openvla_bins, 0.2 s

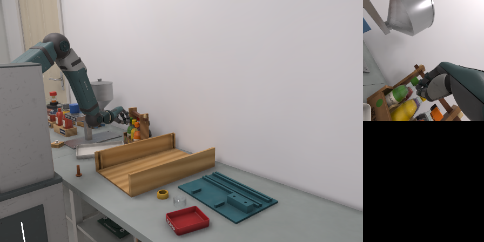R -284 3 1587, 47 52 71, 22 -85 48, 0, tips 15 41 124, 24 50 125, 6 50 125. Base. Camera 555, 0 -97 -26

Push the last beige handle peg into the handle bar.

130 128 128 128 128 128 0 128 128 128 128 128 128 128 128 128 128 128 128
